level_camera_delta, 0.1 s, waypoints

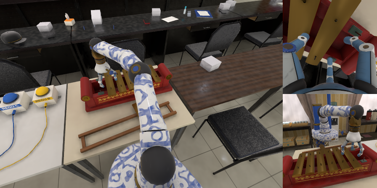R -239 600 647, -1 100 -2, -95 -1 -30, 94, tips 0 -67 147, 43 25 147, -42 25 146. Base. Camera 754, 0 75 66, 100 0 0

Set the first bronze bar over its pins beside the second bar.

R510478491501500499516t500491500i509505500m491505500 B500499500
